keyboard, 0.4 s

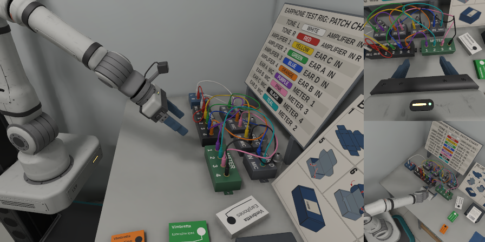R -8 341 542, 70 71 7, 11 -1 -99, 80. Camera 1281, -1 53 85, 100 1 0

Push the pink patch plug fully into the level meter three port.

> a18 r12 w15 l1
